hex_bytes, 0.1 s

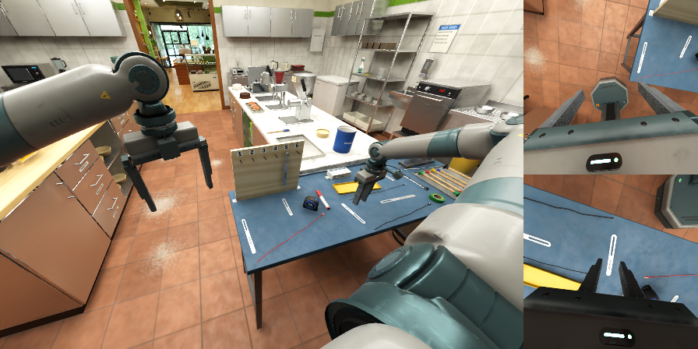R 449 589 597, 0 100 0, -90 0 -43, 40. L -198 307 336, 0 100 0, 81 0 58, 128. Base. Camera 680, 0 59 80, 100 0 0

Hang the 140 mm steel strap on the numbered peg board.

80880287C800800800AF4800800800800800800000800800800
